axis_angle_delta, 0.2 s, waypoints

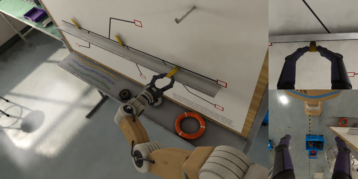R 284 19 798, 0 0 -100, 0 100 0, 126, tips 0 -74 146, 0 74 147. L 352 706 392, 98 -1 -18, 1 100 0, 19, tips 0 17 146, 0 -19 147. Camera -129 253 1177, 34 54 -77, 62 -74 -25

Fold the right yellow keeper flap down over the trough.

right position: 0.0 0.0 0.0
left position: -0.2 0.0 -1.6; rotation: -0.05 0.89 0.46 0.2; gripper: 0.4; thumb: 0.0 -0.8 -0.3; index: 0.0 1.3 -0.5
